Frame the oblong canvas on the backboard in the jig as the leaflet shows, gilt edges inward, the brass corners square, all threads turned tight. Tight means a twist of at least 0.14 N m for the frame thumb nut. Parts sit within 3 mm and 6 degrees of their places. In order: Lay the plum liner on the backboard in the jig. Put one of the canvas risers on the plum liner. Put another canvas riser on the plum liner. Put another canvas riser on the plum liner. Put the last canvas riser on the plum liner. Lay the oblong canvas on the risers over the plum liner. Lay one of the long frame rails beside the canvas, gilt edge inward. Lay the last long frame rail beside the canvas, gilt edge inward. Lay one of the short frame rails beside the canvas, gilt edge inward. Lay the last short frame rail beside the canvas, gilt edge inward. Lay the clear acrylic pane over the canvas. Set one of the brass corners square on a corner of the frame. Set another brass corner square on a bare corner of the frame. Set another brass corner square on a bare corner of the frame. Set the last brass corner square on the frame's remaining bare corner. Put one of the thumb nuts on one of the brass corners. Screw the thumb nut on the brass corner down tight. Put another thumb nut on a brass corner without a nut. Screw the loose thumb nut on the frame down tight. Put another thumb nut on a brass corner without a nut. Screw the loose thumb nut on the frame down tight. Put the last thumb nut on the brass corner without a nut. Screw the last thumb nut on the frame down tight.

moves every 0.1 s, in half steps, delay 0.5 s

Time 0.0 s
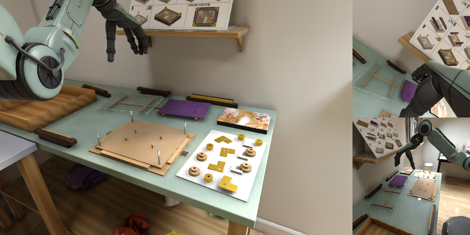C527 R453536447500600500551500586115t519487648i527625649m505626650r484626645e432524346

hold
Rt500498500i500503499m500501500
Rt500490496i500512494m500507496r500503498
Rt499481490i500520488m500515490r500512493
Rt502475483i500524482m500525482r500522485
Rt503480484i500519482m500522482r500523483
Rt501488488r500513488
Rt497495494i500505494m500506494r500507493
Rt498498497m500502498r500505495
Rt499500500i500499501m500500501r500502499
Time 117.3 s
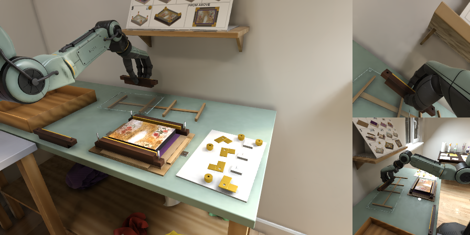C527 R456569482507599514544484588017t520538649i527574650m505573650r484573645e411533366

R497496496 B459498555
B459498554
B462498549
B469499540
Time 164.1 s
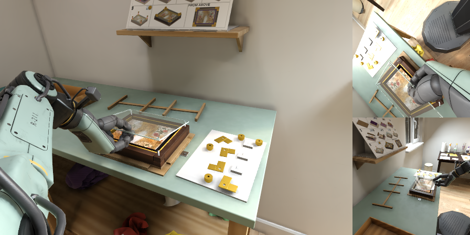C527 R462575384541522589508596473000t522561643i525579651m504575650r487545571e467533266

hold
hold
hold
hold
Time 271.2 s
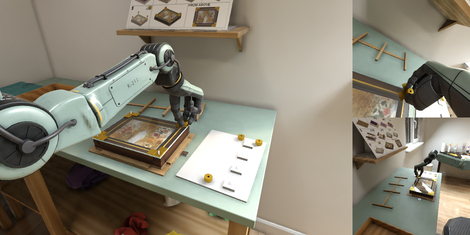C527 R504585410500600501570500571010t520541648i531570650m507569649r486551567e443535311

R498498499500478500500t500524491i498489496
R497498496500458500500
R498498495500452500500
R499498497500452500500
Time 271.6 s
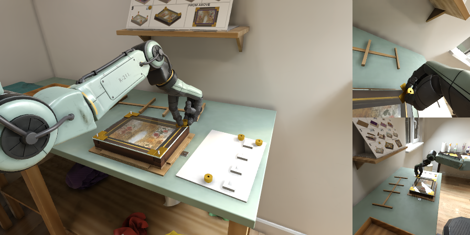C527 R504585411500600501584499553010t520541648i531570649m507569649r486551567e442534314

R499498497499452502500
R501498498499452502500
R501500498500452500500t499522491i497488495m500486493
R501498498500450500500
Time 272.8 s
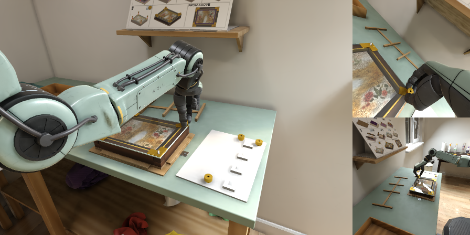C527 R504585410501600500510500600009t520541648i531570649m507569649r486551567e451532313

R503498499499452502500
R503498499497454501500
R502498501498454499500
R502498501500452500500
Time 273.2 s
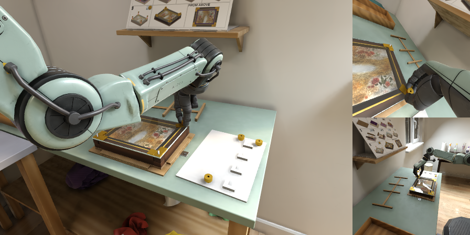C527 R504585410501600500468500595009t520541648i531570649m507569649r486551567e461526320

R500498500499452502500
R499500502498456499500
R499500502498472499500
R499498502t497523491
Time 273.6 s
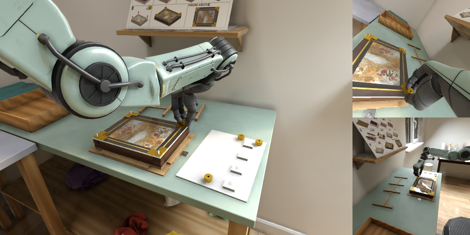C527 R505585410500600500436500577009t520541648i531570649m507569649r486551567e470518329

hold
hold
hold
Rt499513496i499494498m500493497
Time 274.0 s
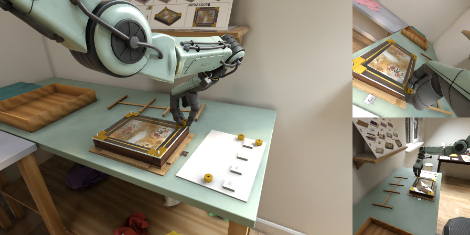C527 R505585411500600501414500551009t520541648i531570649m507568649r486551567e477507338

Rt500501500i500499500m500499500
Rt500499500i500501500m500501500
hold
Rt500500499i500501499m500501499
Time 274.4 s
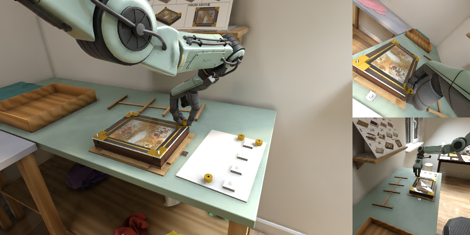C527 R504585411500600500414500550012t520539648i531571649m507569649r486551567e477506338

Ri500501500m500501500
Rt500497500i500505500m500505500
Rt500494500i499508500m500510500r500498505
Rt500494501i499506501m501508501r500497508
Rt500498501m501504501r500497508
R500490500500502500500r500499506
R500470504502506501500r500500504
R502462514503516504500r500501503
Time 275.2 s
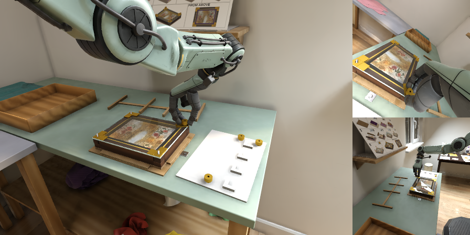C527 R504585411500600500414500550021t519535648i531576649m507575649r487551569e477506339

R503468526504532506500
R503480535506544510500r500500501
R504488540509548509500
R504492540510548507500
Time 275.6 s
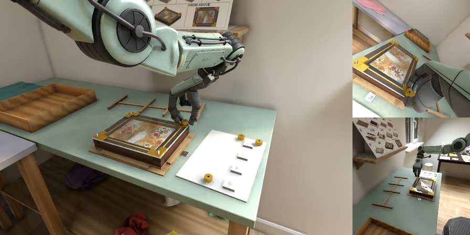C527 R504582411500600501415500552027t519533649i530580650m508579650r487548578e476508337

R503498539512548508500
R502508532511540505500
R501520521508526502500
R499524511504514500500
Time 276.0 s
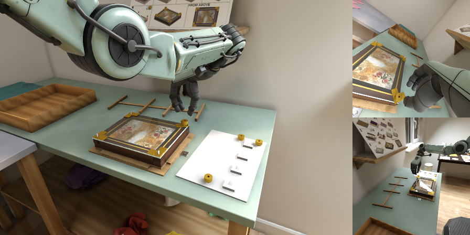C527 R505577419495600505434493575027t519533649i530580650m508579650r487548580e474512334

hold
hold
hold
R500500500
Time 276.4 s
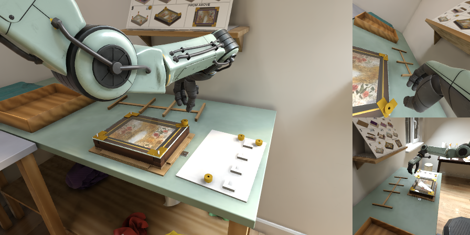C527 R506578426493599514459485590027t519533649i530580650m508579650r487548580e469518330

hold
hold
hold
R500502500t500497500i500502500m500503500
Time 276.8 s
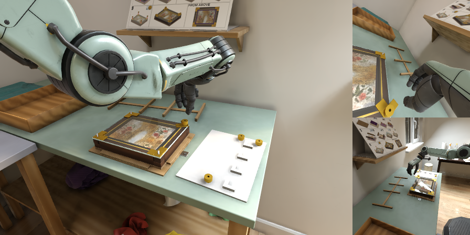C527 R506580426494599514461484591027t519533649i530580650m508579650r487548580e468518329

R500506500t500494500i500506500m500506500
R502510501t500491500i500509500m500509500
R502510501t500490500i500510500m500510500
R500510500t500489500i500511500m500511500
R500512500t500489500i500511500m500511500
R500512500t500491500i500509500m500508500
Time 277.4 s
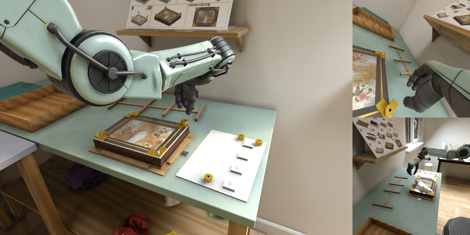C527 R505581426494599514461484591033t519530649i530582650m508582650r487548580e468518329

R500510500i500505500m500505500
R501512498
R500512500
R497508501
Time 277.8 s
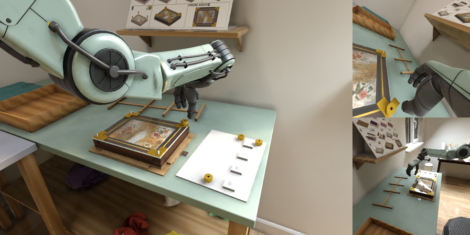C527 R506583427494599514461484591060t519517649i530596650m508596650r487548580e469518330

R494502504
R493500505
R490500506
R490500506
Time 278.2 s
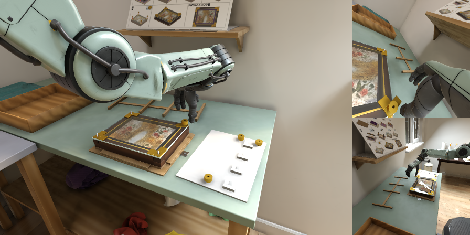C527 R506586427494599514461484591069t519512649i530601650m508601650r487548580e469517330

R490500506
R489500504
R488500501
R490500502
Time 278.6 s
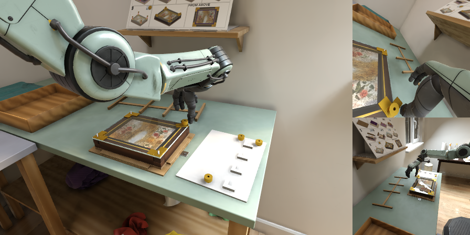C527 R504586428494599514461484591069t519512649i530601650m508601650r487548580e469517331

R490500502
R490500502
R488500501
R487500498
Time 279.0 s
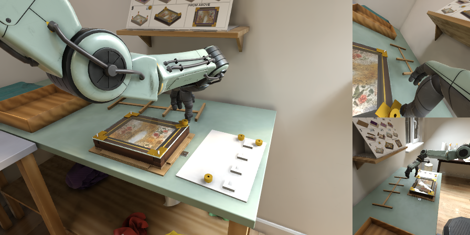C527 R502586428494599514461484591069t519512649i530601650m508601650r487548580e468518331

R488500496
R490500497
R490498497
R492500498
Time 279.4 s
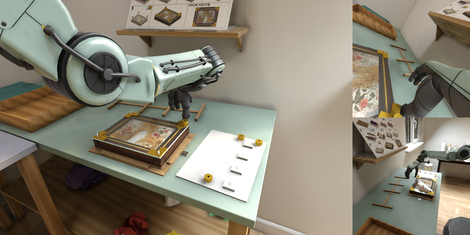C527 R500586429494599514461484591069t519512649i530601650m508601650r487548580e466519330

hold
R498500499
hold
hold
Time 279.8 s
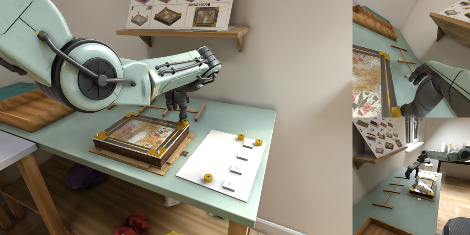C527 R498586428494599514461484591069t519512649i530601650m508601650r487548580e464521329

hold
hold
hold
R504500502
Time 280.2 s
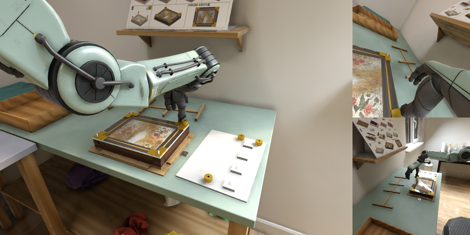C527 R497586428494599514461484591069t519512649i530601650m508601650r487548580e463521328

R506500501
R506500501
R504500502
hold
R502498501
hold
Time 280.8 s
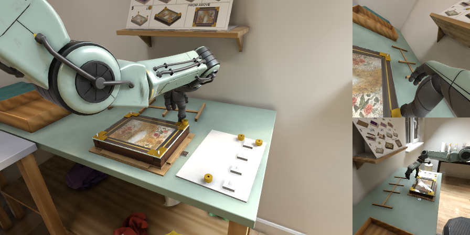C527 R497586428494599514461484591069t519512649i530601650m508601650r487548580e463521329

hold
R500486500t500503500i500499500m500498500
R501472498t500506500i500495500m500495500
R503468490498500499500t500509500i500492500m500491500
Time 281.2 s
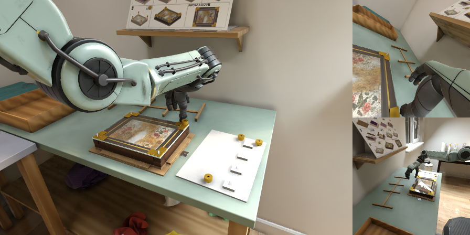C527 R498586429494599514461484591069t519512649i530601650m508601650r487548580e464521329

R505470480496500498500t500511500i500490500m500490500
R511472470493500496500t500510500i500490500m500489500
R515476461490500497500t500510500i500489500m500489500
R519482454488500496500t500509500i500494500m500495500
R518490451487500496500t500503500i500494500m500495500
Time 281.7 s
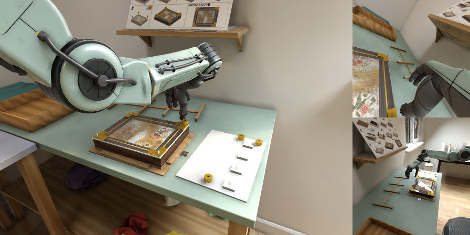C527 R498582428494599514461484591062t519516649i530598650m508597650r487548580e464521328

R514498458488498496500i500498500m500499500
R512506468490498497500t501507498i500495499m500495499r500500499
R508514479493500496500t500502500i500498500m500498500r500501500
R506518487t500505499i500497499m500497499r500500499
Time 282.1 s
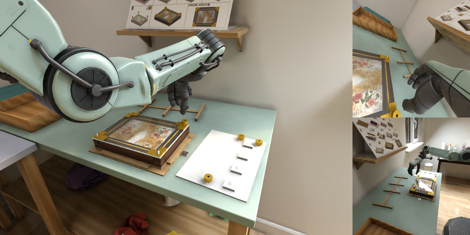C527 R500577422496599510461489591039t519527649i530586650m508585650r487548580e463523326

R503512495t500498500i500501500m500501500r500500501
Ri500501500
hold
hold
